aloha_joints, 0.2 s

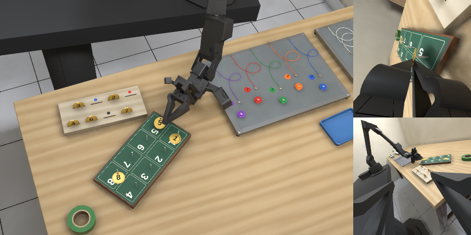R joints 27 0 148 123 59 33, 311 -180 187, 28 94 -19, 95 -30 -10, 66. L joints 16 33 120 136 45 -70, 518 238 47, 61 -68 -41, -28 30 -91, 1. Camera 1064 86 960, -51 16 -84, 23 97 5
[0.272, 0.576, 2.102, 2.366, 0.783, -1.215, 0.01, 0.467, -0.007, 2.584, 2.144, 1.021, 0.577, 1.00]

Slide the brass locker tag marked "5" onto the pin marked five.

[0.273, 0.597, 2.096, 2.375, 0.794, -1.229, 0.00, 0.467, -0.007, 2.584, 2.144, 1.021, 0.577, 1.00]
